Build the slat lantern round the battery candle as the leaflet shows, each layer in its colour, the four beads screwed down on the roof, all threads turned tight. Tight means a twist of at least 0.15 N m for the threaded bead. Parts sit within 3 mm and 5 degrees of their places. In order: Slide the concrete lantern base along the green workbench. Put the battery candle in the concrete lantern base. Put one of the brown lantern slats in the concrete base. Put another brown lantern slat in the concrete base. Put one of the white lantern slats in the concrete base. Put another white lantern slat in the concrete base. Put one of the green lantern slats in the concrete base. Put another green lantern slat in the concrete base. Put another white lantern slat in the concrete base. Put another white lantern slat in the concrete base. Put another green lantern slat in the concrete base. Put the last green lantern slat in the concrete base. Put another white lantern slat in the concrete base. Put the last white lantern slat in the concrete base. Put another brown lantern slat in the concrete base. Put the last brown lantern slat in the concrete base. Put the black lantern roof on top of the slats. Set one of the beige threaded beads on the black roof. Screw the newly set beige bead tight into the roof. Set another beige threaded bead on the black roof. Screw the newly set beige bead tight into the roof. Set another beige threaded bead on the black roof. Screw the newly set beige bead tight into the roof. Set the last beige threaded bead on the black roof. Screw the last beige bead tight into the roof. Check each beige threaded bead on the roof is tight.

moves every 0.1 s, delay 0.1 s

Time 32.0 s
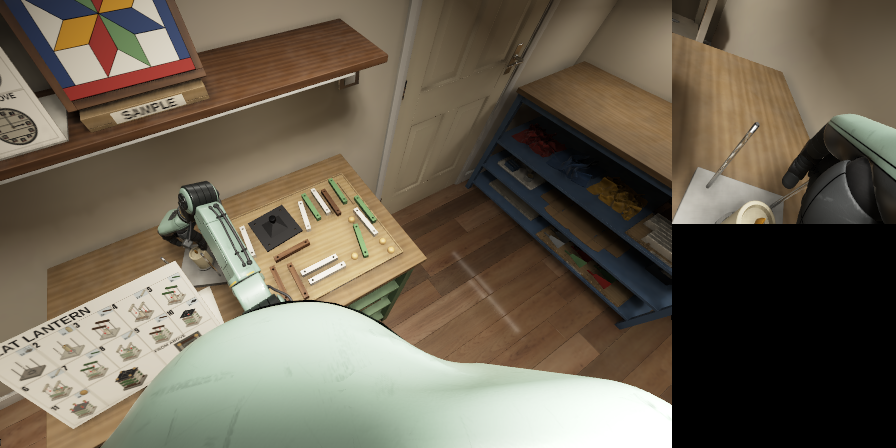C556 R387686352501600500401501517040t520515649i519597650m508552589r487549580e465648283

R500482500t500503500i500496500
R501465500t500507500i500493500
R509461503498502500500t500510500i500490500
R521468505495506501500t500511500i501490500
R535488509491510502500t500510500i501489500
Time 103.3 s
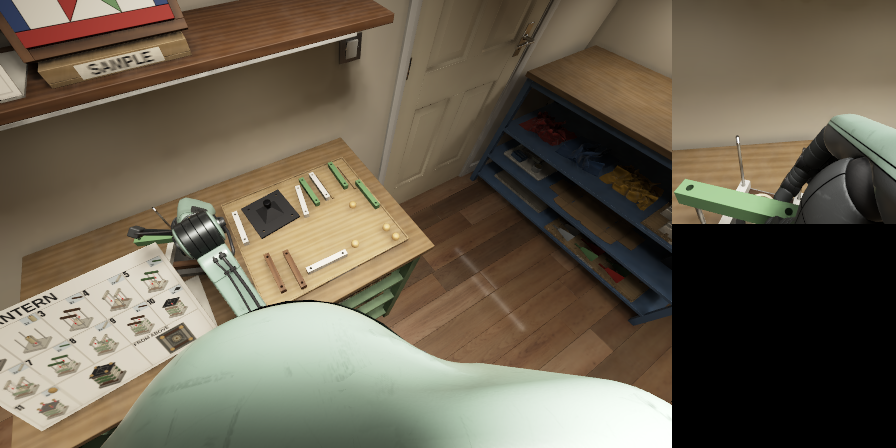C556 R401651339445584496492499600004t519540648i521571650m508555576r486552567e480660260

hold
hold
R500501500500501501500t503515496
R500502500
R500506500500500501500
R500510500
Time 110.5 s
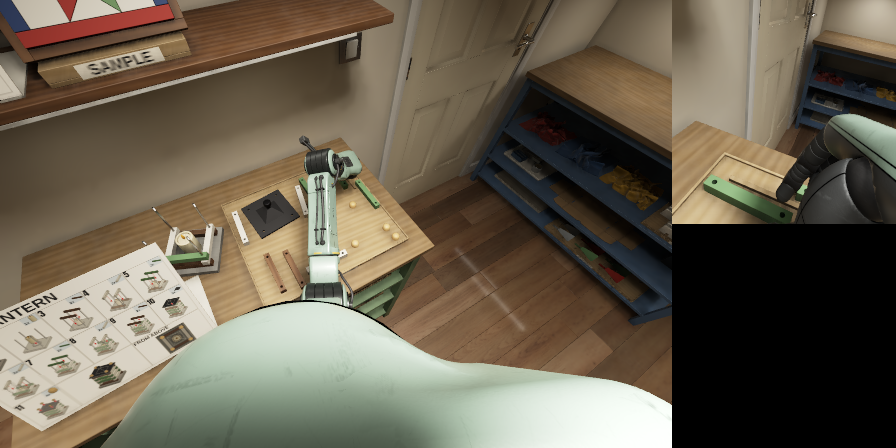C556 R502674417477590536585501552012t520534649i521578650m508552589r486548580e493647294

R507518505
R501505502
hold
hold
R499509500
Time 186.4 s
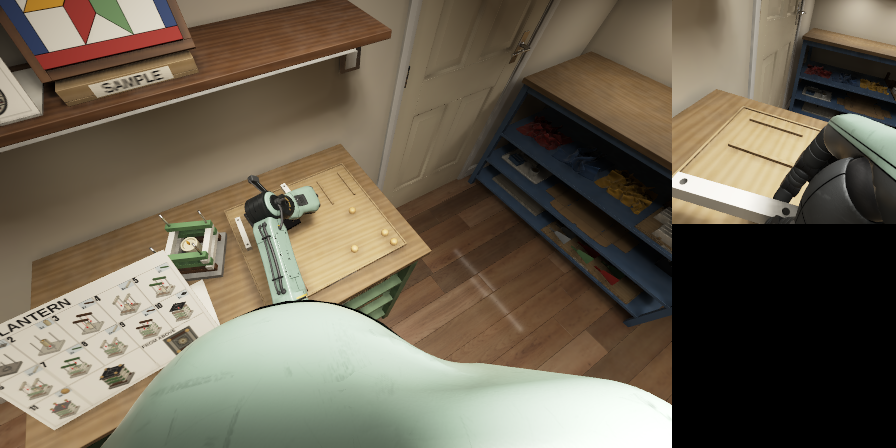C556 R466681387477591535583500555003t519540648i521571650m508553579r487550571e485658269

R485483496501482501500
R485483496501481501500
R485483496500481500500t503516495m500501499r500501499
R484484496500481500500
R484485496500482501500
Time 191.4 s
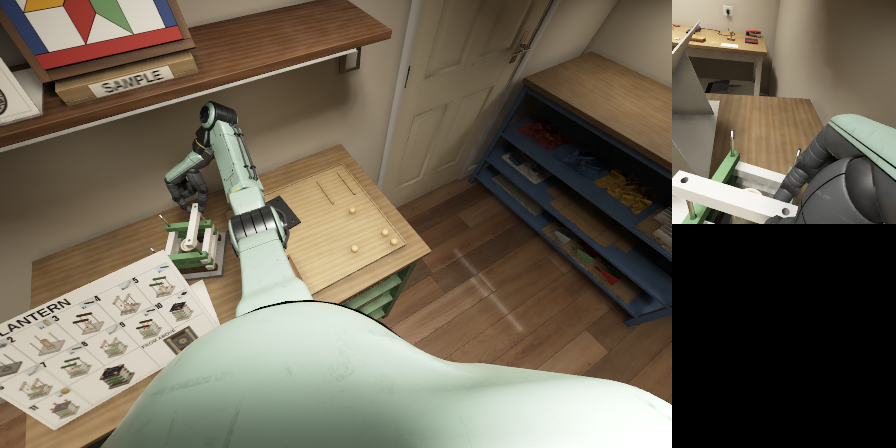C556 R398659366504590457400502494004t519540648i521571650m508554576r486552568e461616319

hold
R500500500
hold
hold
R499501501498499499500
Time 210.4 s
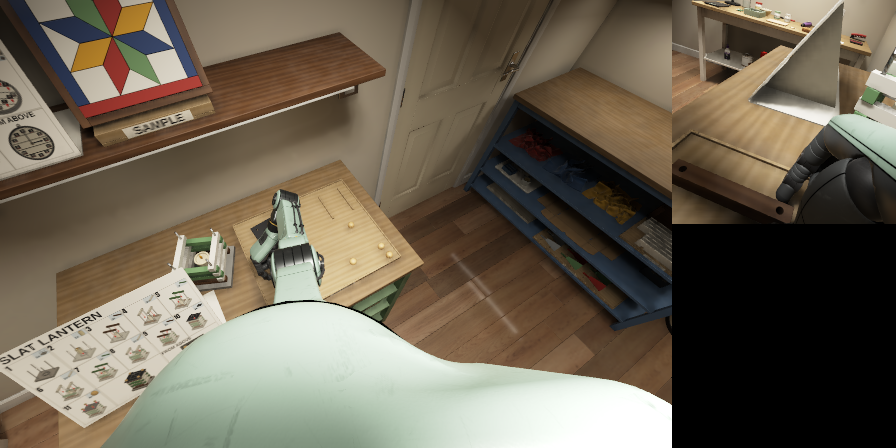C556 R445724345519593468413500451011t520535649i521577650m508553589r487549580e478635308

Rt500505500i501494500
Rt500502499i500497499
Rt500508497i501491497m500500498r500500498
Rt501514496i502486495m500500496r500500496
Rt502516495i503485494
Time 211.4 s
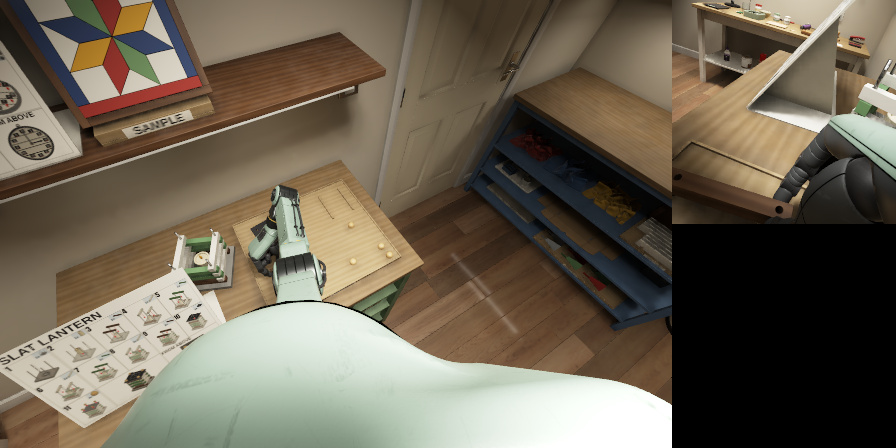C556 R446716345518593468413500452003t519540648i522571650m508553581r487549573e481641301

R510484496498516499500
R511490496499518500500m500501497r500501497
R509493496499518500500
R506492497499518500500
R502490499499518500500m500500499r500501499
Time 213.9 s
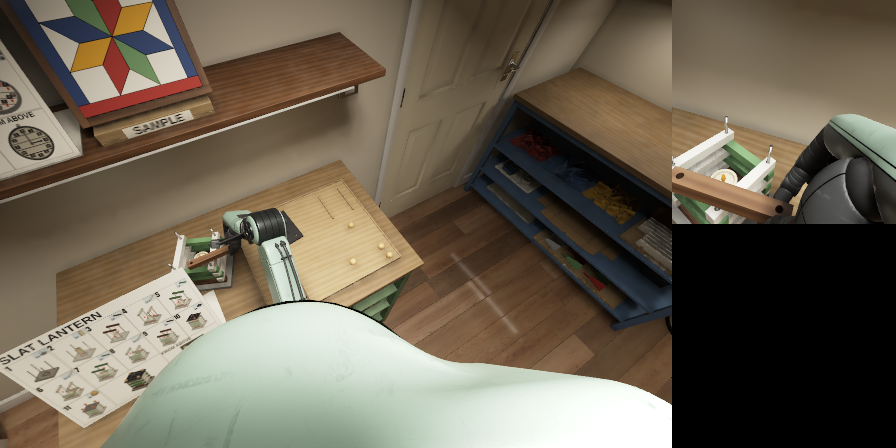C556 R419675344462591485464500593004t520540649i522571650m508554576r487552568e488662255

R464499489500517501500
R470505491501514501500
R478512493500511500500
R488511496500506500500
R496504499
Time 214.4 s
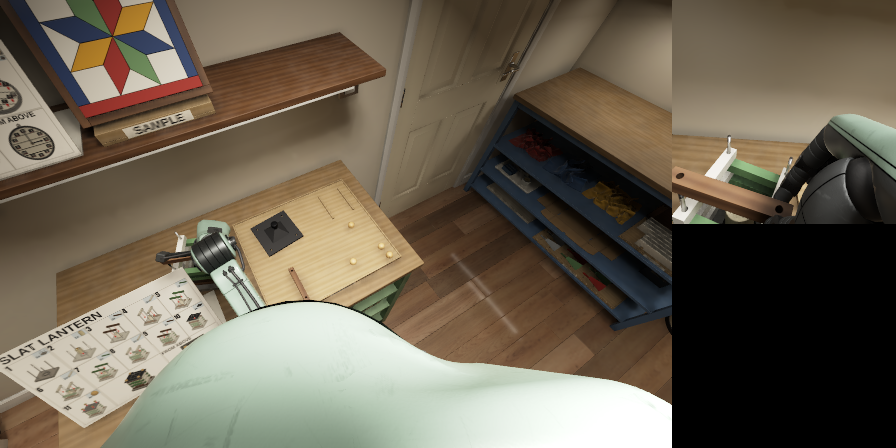C556 R404677340460591496489500599004t520540649i522571650m508554576r487552568e485662253

hold
hold
R501502500498500501500
R500504500497501501500
R500505500
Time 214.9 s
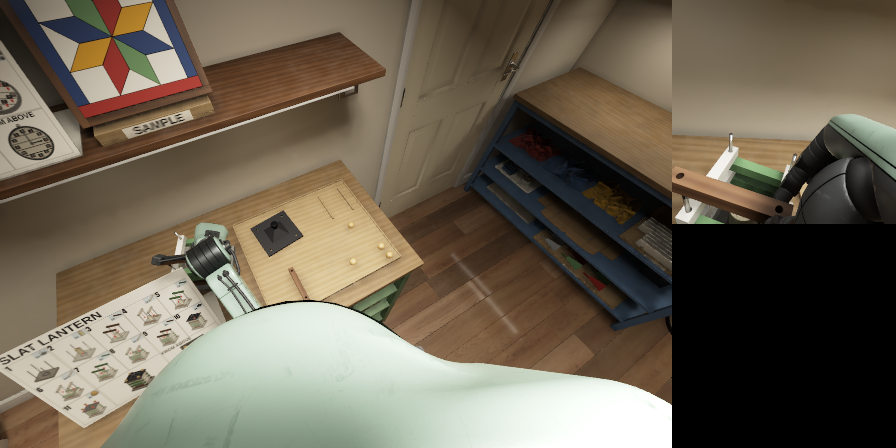C556 R403679340459591495491501600004t520540649i522571650m508554576r487552568e485662252

R500506500
R501508500500500501500
R501509500500500502500
R501506500500500502500
Rt503516495
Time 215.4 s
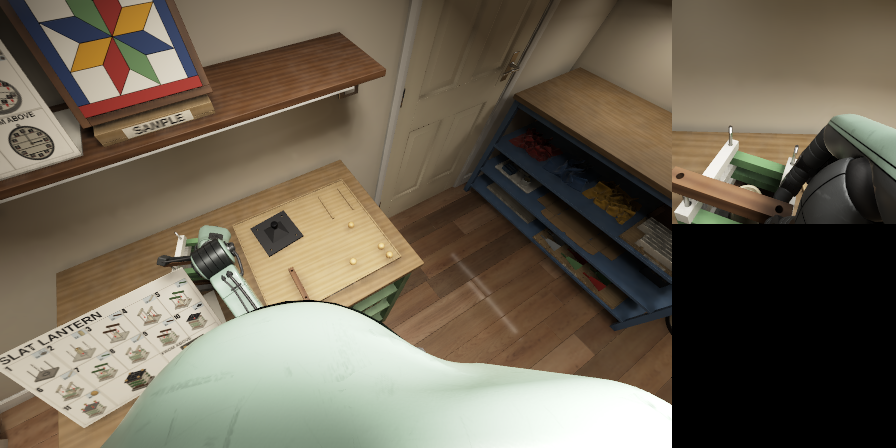C556 R403683339457590494492502600004t520540649i522571650m508554576r487552568e486662251

hold
hold
R500500500500500501500
R500502500500499501500
R501507500500499501500
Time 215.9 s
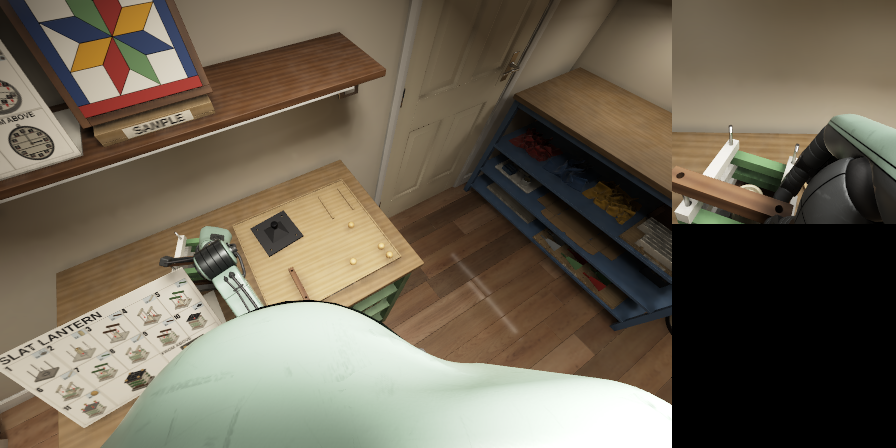C556 R403683340456590494491502600004t520540649i522571650m508554576r487552568e487662250

R501510500
R500507499
hold
hold
hold
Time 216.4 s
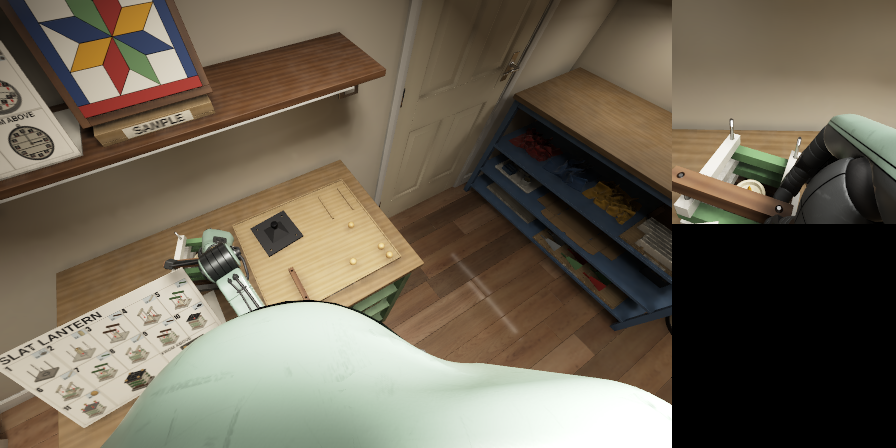C556 R403686339455589494491502600004t520540649i522571650m508554576r487552568e488662249

R499506501500500499500
R499512501501500498500
R499512500501500498500
R500509499
R500504500
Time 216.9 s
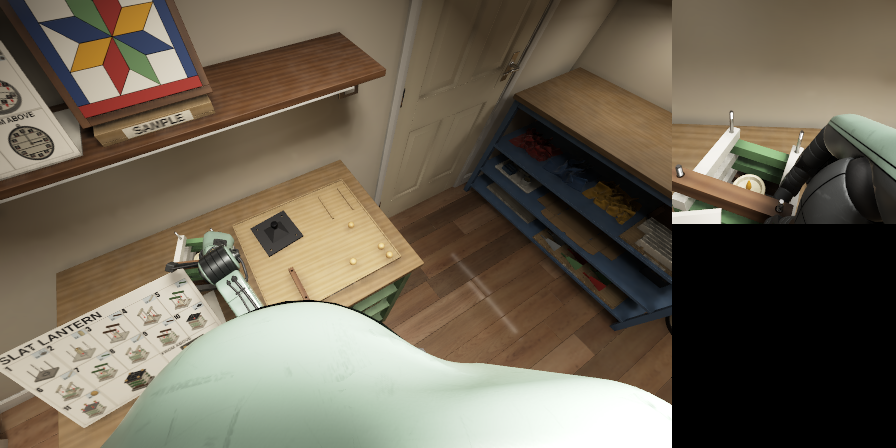C556 R403690340457590495491501600004t520540649i522571650m508554576r487552568e488662249

R500501500
hold
hold
Rt502508498i501492498
Rt499500500i500499500
Rt500499500i500501500
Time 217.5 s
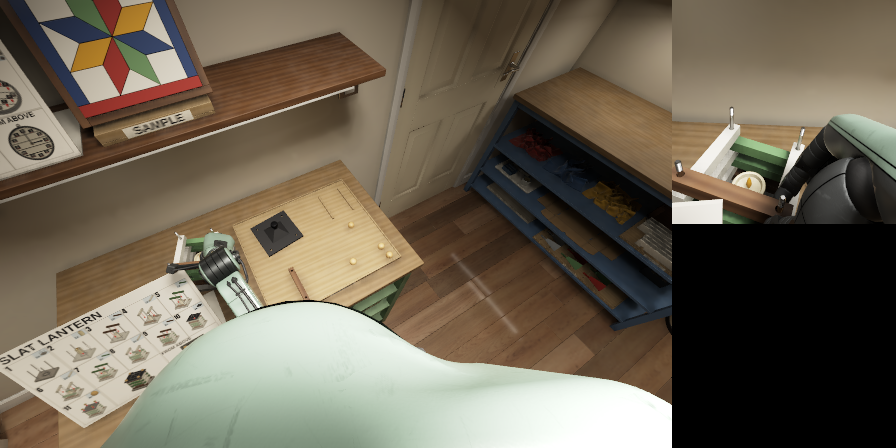C556 R403692340458590495491501600004t520540649i521572650m508554576r487552568e488662249

hold
Rt500499500i500501500
hold
Rt500495500i499504500m500500501r500500501
Rm500500502r500498505
Rt500497500m500499508r500499506
Rm500499505r500499507
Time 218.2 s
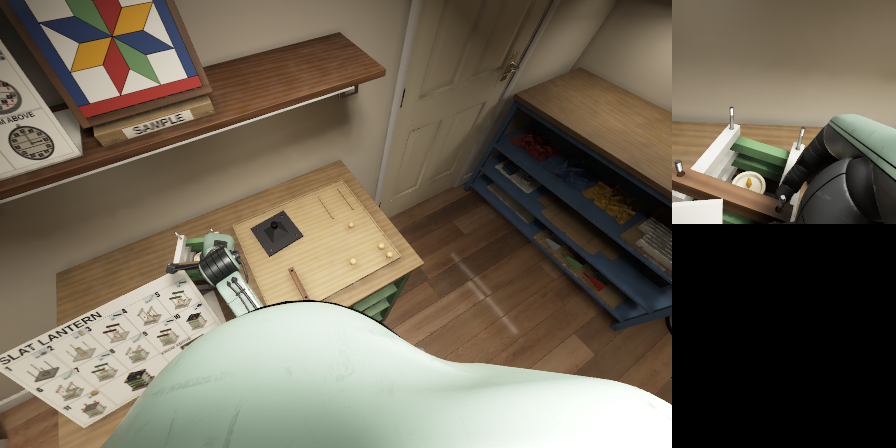C556 R403692340457590495491501600013t519534649i521578650m509553579r487550572e488662249

Ri500501500m499499508r500499506
Rm499500506r500498505
R502492500m500500506r500499503
R504479501
R508469501500501499500m500500502
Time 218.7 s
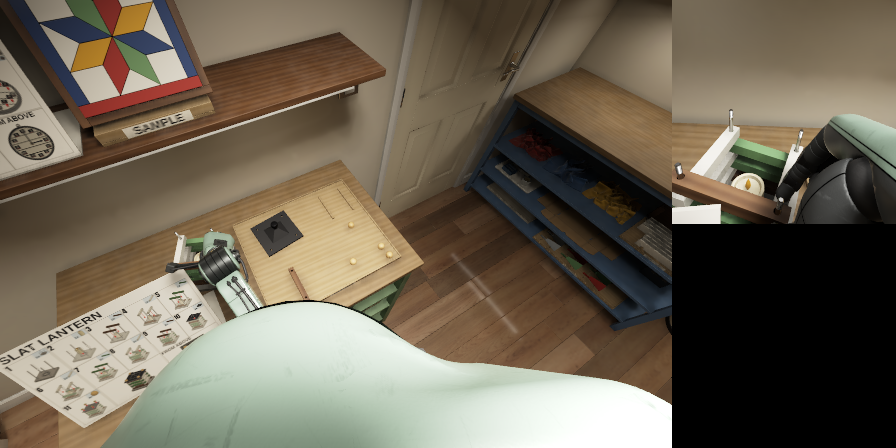C556 R404687340457590495491501600013t519533649i521579650m508552589r487548579e488662249

R513467500500504498500
R519478499500508497500
R526499497499512495500
R530513496499516494500
R531517497499517493500
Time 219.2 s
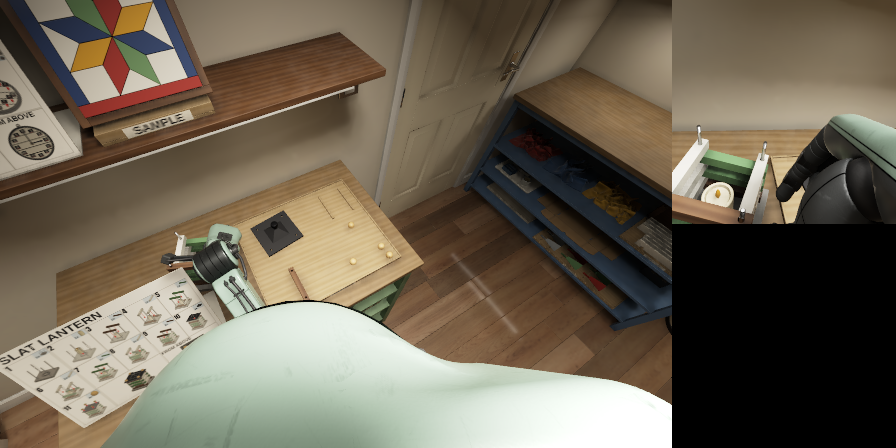C556 R416680339463593502509501600013t519533649i521579650m508552590r487548579e489662247

R531518496499517493500
R530517497499517493500
R531518497498517493500
R531518497497517493500
R531517497497517493500
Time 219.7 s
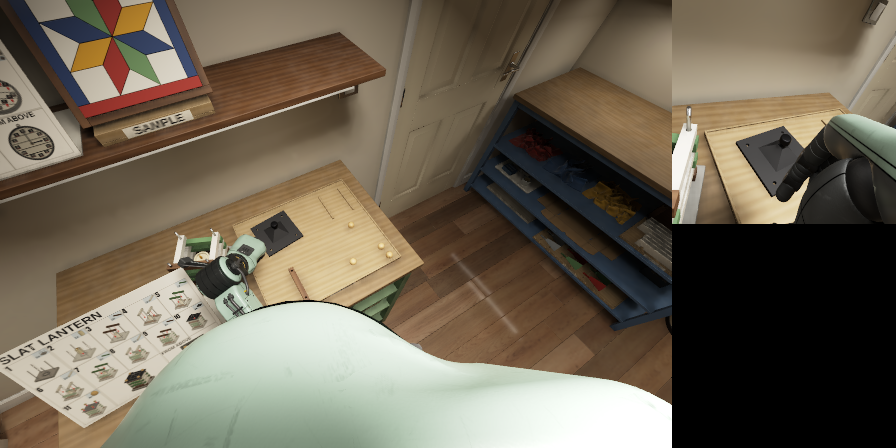C556 R432689338475596508538502593013t519533649i521579650m508552590r487548579e493663243

R531517497497517493500
R531518497496517493500
R531517498496517494500
R531517498496517494500
R531517498495517494500
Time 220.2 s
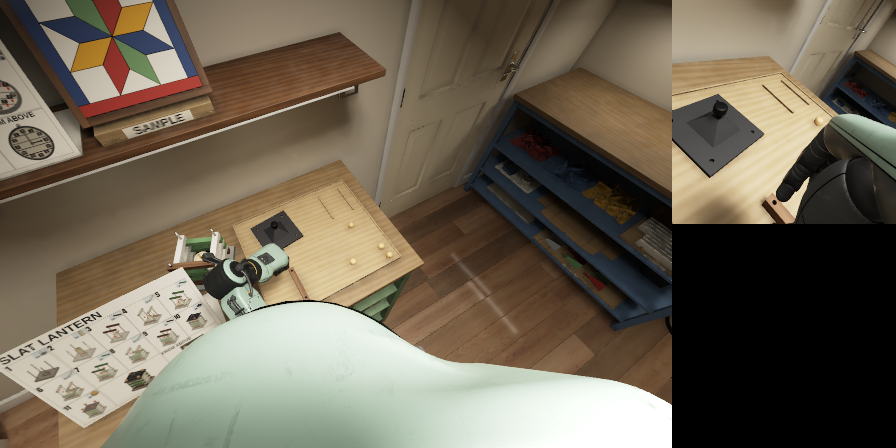C556 R451699336490599507568501573013t519533649i521579650m508552590r487548579e493663243

R531518498495517494500
R531518498495517495500
R526521499496515496500
R518527499497510497500
R510524499498505497500
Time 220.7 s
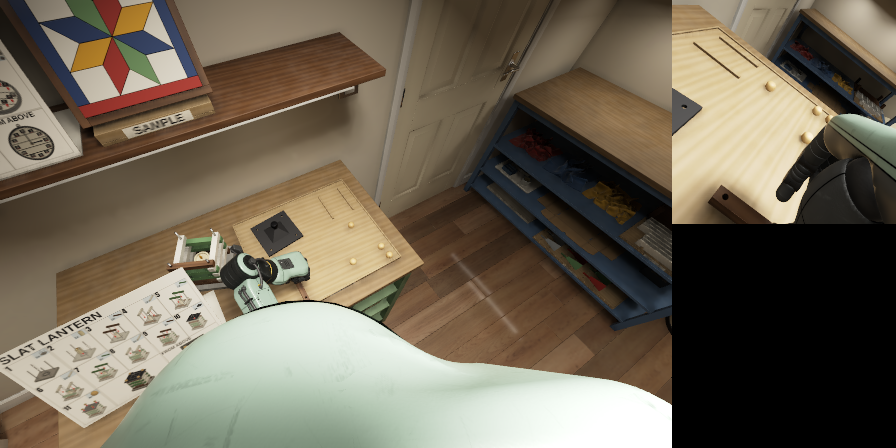C556 R466711335499600501586501551013t519533649i521579650m508552590r487549579e492663245

R504511500499502498500
R501502500
hold
hold
R500509500
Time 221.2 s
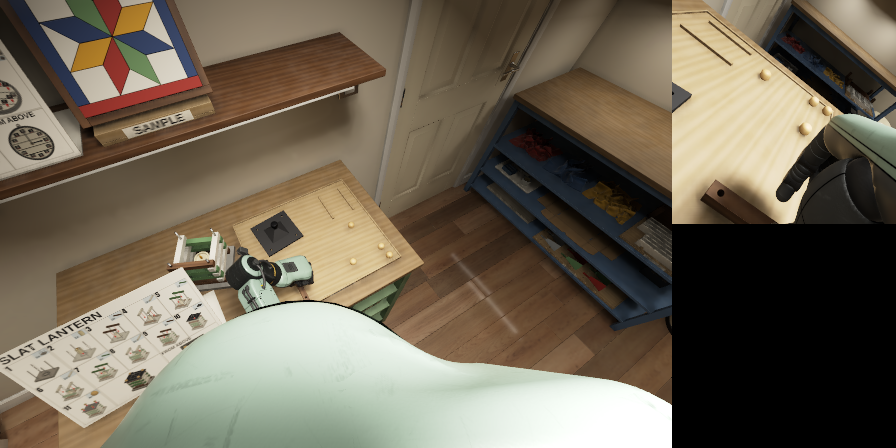C556 R468714335500600500587500550013t519533649i521579650m508552590r487549579e492663245

R500518500
R500521500
R500519500
R500511500501500501500
hold
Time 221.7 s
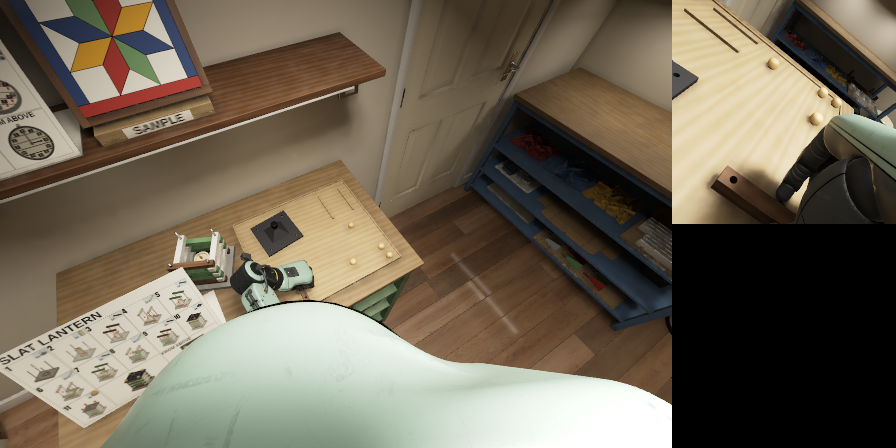C556 R468724335500600500587500550013t519533649i521579650m508552590r487549579e492663245

R500500499
hold
hold
R500500501
Rt500504500i500495500
Rt500506500i500494500
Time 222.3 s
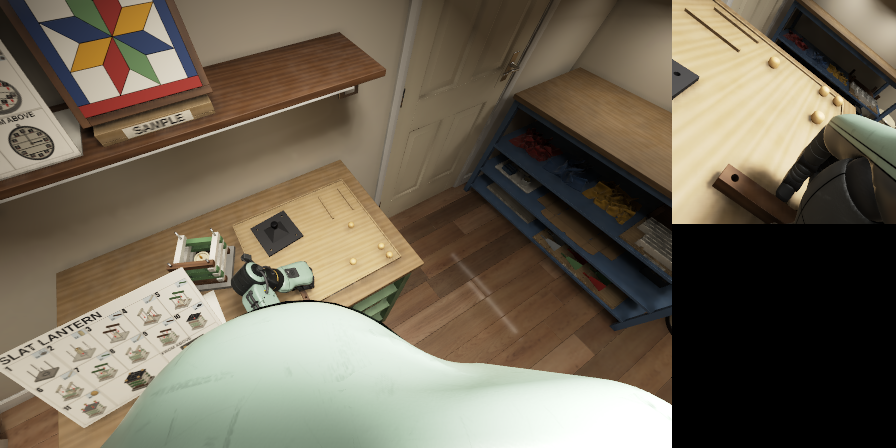C556 R468724335500600500587500550012t519534649i521578651m508552590r487549579e492663245

Rt500506500i501493500
Rt500505500i501493500
Rt500503499i500496499
Rt501509497i502490496m500500498r500500498
Rt502515495i503485494m500499496r500500496
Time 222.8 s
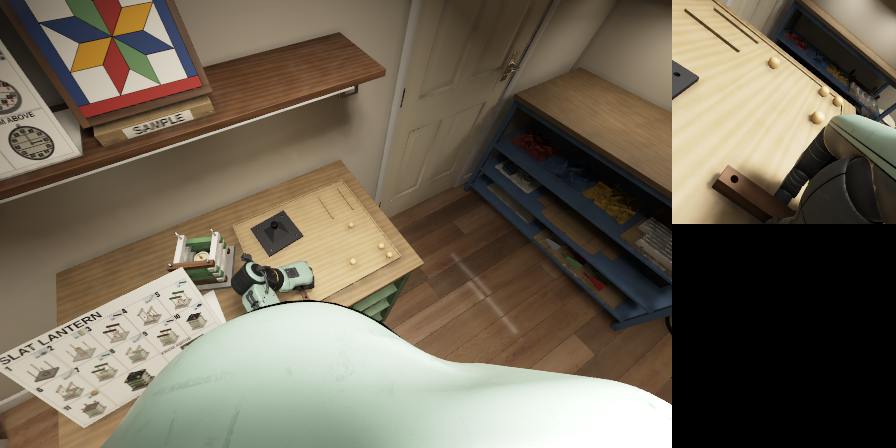C556 R468724335500600501587500550004t519539649i521571650m508552589r487549579e492663245

Rt502517494i503484494
R499491500t502517495m500500496r500500497
R497474501500499500500m500500496r500500497
R491462503499496500500m500500496r500500497
R482458506499493500500m500500496r500501497
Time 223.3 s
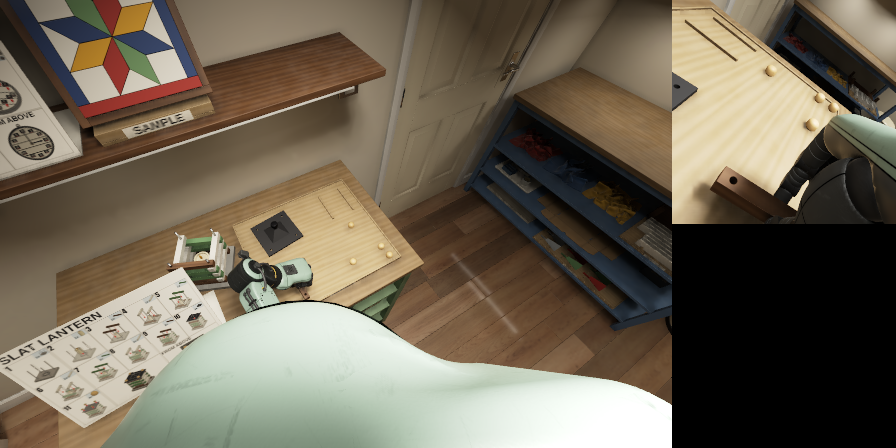C556 R466716335499600501586500551003t519540648i522571650m508552583r487549574e492663245

R473460510500489500500m500500496r500501497
R466463513500486500500
R462465514499485499500m500501497r500501497
R460467515500485500500
R458470516500484500500
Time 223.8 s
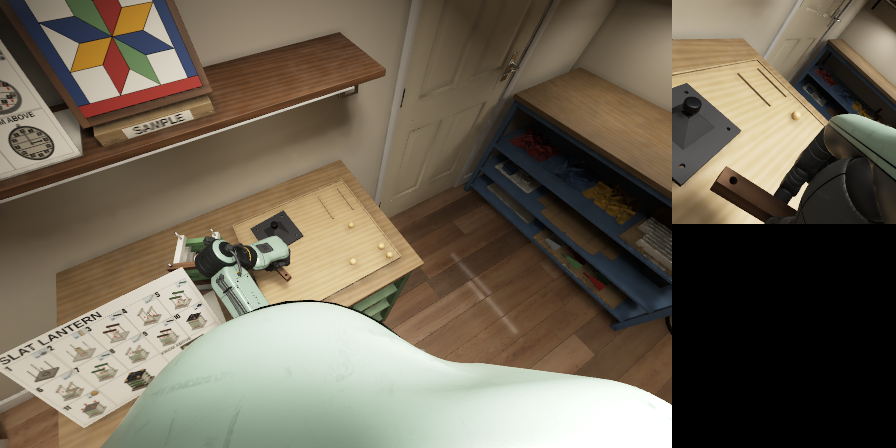C556 R449695342500600500571500570003t519540648i522571650m508553578r487550569e485661253

R456474516500482500500m500501498r500501499
R454479517500481501500
R453484517500481501500
R453487517500482501500
R453489517500482501500
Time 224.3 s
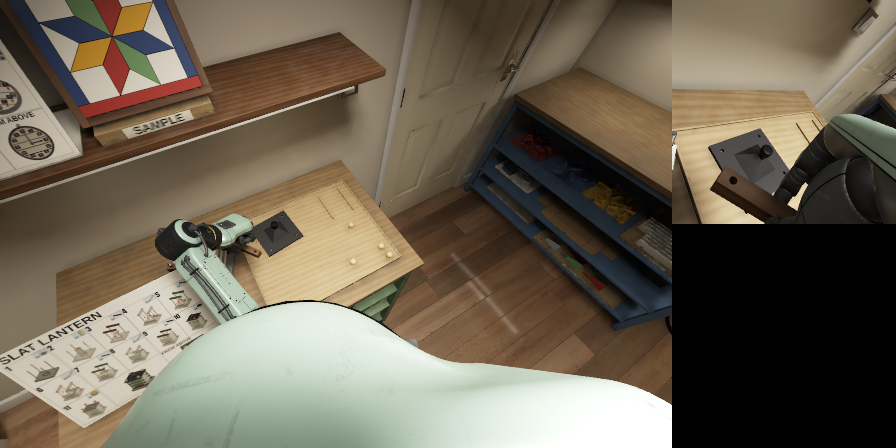C556 R424683351501600500543500590004t519540648i522571650m508554575r487551568e472657264

R454490517500481501500
R453490517501481501500
R453489517501481501500
R453489518500481501500
R459495516500484502500
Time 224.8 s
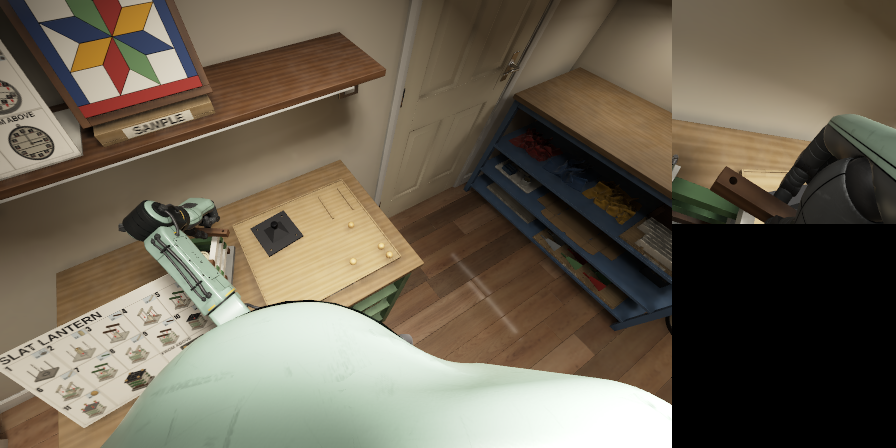C556 R395676361501600499504500600004t519540648i522571650m508554575r487551568e456648276

R468505512501487502500
R481508507501492501500
R493504502t504516495
hold
R501501500
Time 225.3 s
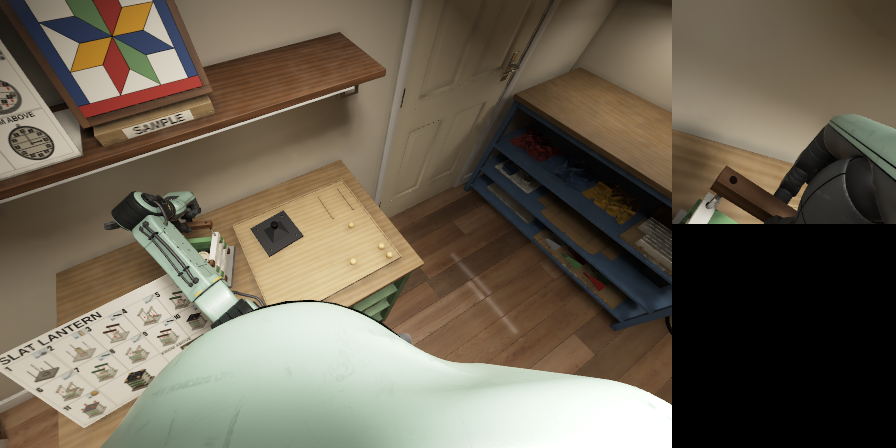C556 R385678365501600500492500600004t520540648i522571650m508554575r487551568e453645279

R500501500500500501500
R500501500
hold
hold
R501501500500498499500
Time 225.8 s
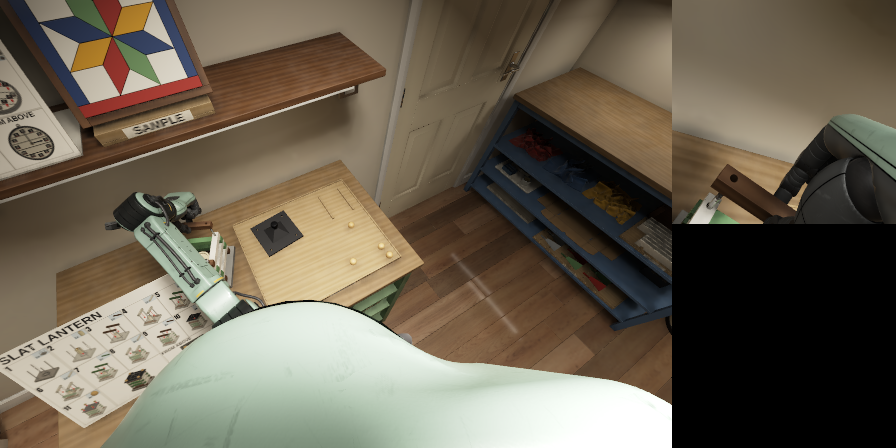C556 R385678365500600500492500600004t521540649i522571650m508554575r487551568e453645279

R501503501500497498500
R500504501500499497500
R499504500500500498500
R499505500500500499500
R500506500
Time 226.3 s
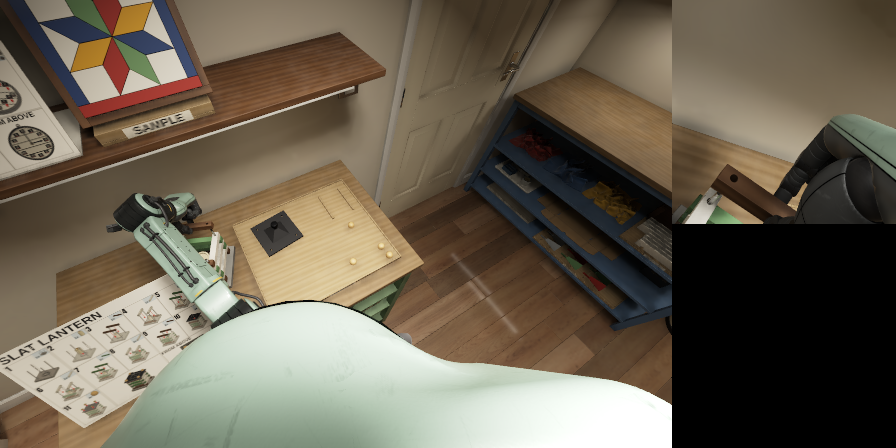C556 R385680365503600500489500599004t521540649i522571650m508554575r487551568e452645279

R501506500500500501500
R501507500500500502500
R501505500500500502500
hold
hold
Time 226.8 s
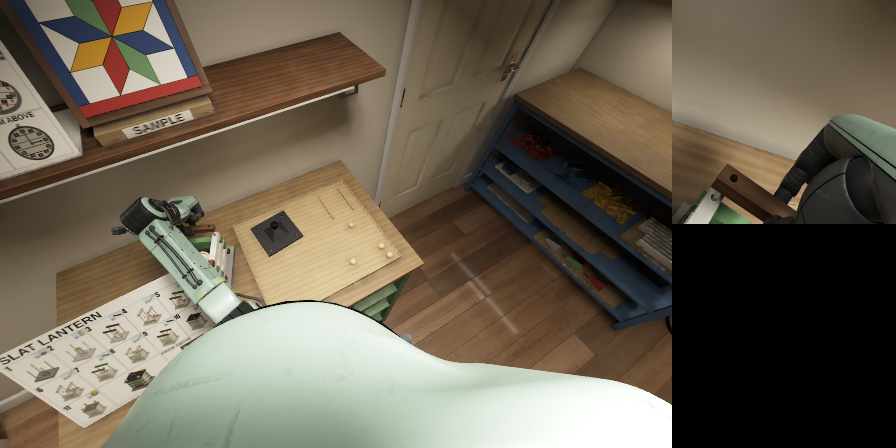C556 R385683365502600500489500599004t521540649i522571650m508554575r487551568e454646279

hold
R500500500500500501500
R500501500500500502500
R501505500
R501509500
R500507500
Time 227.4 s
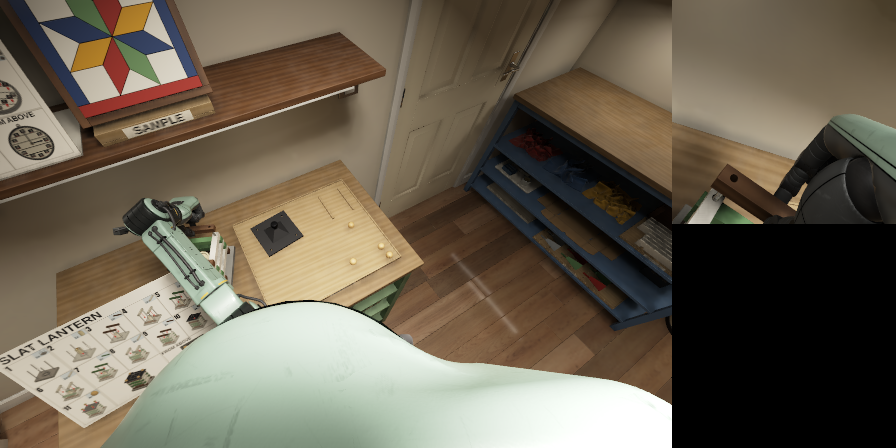C556 R385684365500600500489500599004t521540649i522571650m508554575r487551568e455646278

hold
hold
hold
R500507500
R500513500500500499500
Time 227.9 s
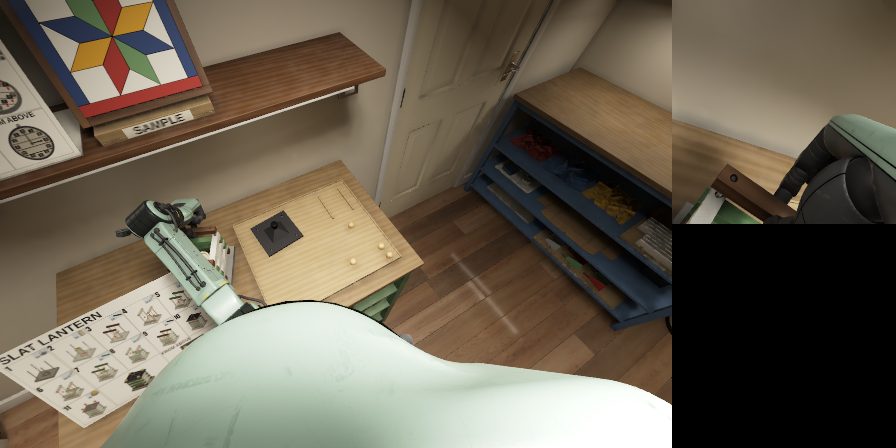C556 R385686365500600500489500599004t521540649i522571650m508554575r487551568e455646278

R500513500
R500509500
R500505499
hold
hold
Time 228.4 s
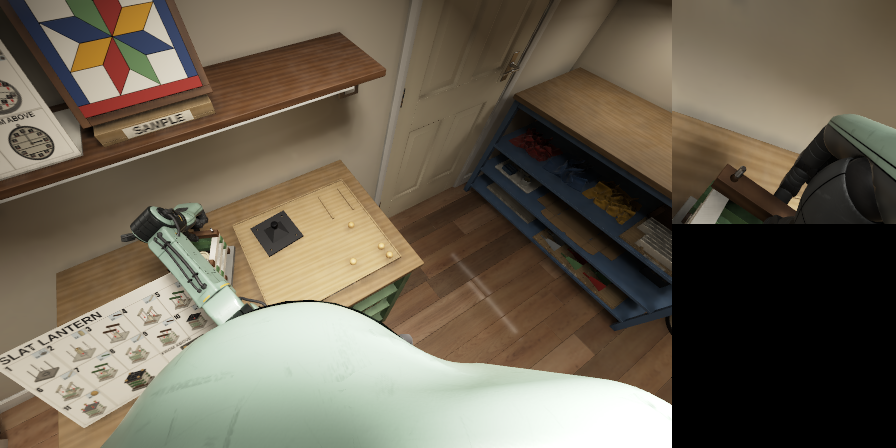C556 R385691365501600500489500599004t521540649i522571650m508554575r487551568e455647278

hold
Rt502513496i501488496
Rt500504499i500496499
Rt500499500i500501500
hold
Rt500499500
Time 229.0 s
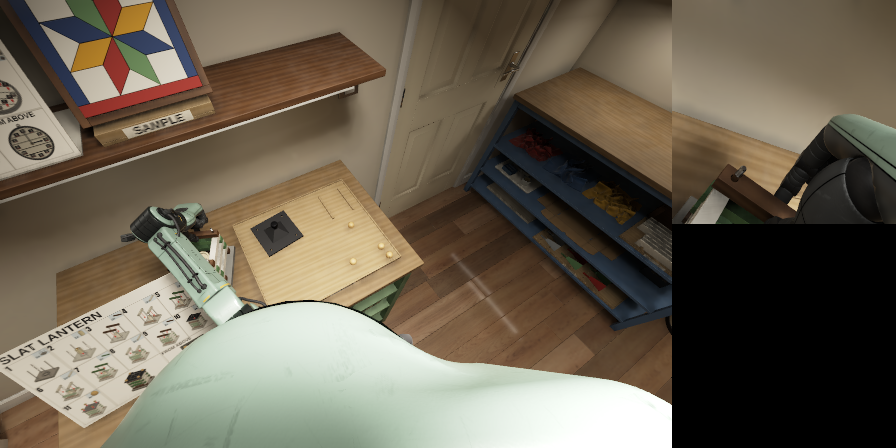C556 R385691365501600500489500599007t520538649i522573650m508554575r487551568e455647278

Ri500501500
Rt501497500i500503500
Rt500493500i499508500m500498503r500499503
Rt500491500i499510500m500499505r500498507
Rt499492500i498509500m500498506r500497508
Rm500500507r500499507
Rm500500508r500500505
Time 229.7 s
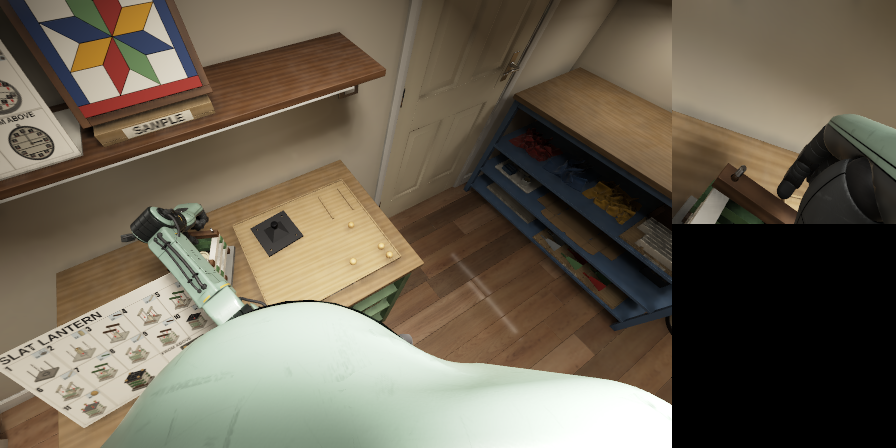C556 R385691365501600500489500599020t520529649i520583650m508552580r487549574e455647278

Rr500500503
hold
R500498500m500501502
R500485500
R502472501
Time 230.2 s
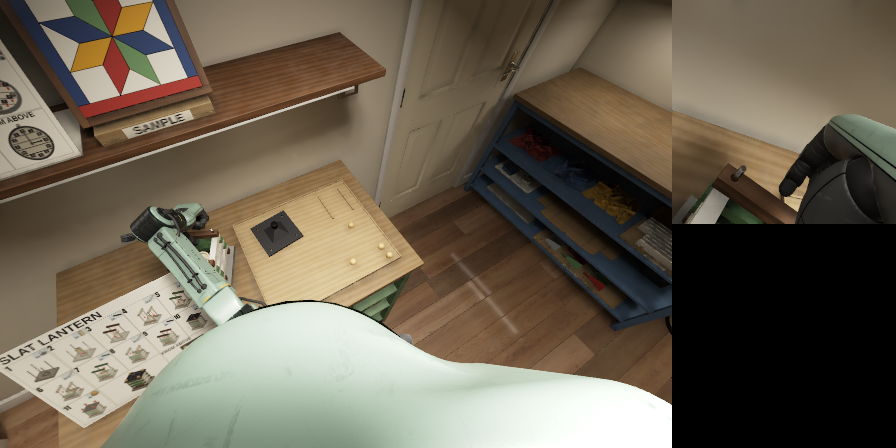C556 R385690365501600500489500599024t520527649i520586650m508552589r487548579e455647278

R508466504500497500500
R517468507499493500500
R531484513499488500500
R543502518500484500500
R548510520500482500500
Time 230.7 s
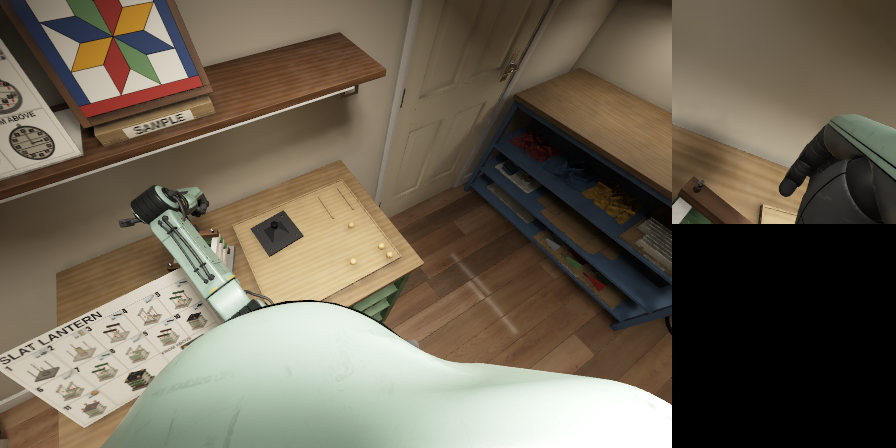C556 R396677369501600500475500597024t520527649i520586650m508553589r487548579e463649280

R549510521500482500500
R548511520500482500500
R547514519500482500500
R545519519500483501500
R544525519500483501500
